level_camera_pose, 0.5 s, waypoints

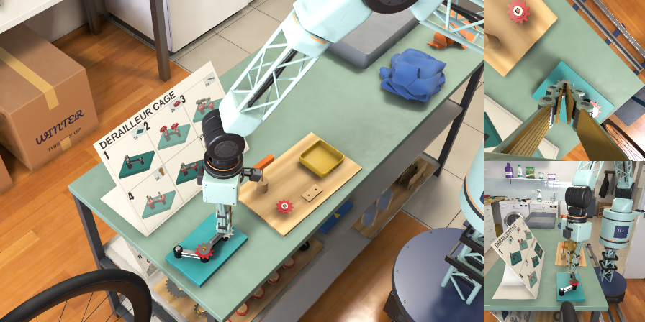R -34 1297 879, 0 100 0, -13 0 -99, 6. Camera 1385, 1 77 64, 100 -1 0
R492824470500600500487500401006

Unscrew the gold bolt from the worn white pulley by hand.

R492824469500600500489500401021
